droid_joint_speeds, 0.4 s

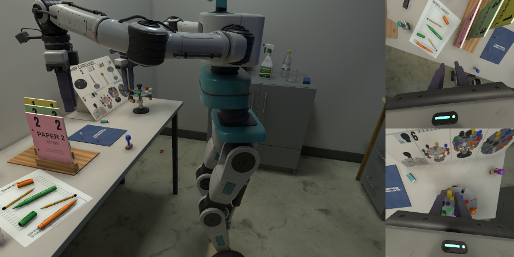R joints 93 54 -105 87 -87 78 -115, 509 -336 900, 0 1 -100, -53 -85 -1, 32. L joints 96 41 -84 72 91 -101 44, 557 290 1038, 0 0 -100, 21 -98 0, 32. Torso joints 386. Base. Camera 222 1006 1313, -5 -89 -44, -100 5 2

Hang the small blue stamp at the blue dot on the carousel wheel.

[0.28, -0.08, 0.16, 0.19, 0.12, 0.37, 0.27, 0.71, 0.00, 0.00, 0.00, -0.01, 0.00, 0.00, 0.00, 0.75, 0.000, 0.000, 0.000, 0.000]
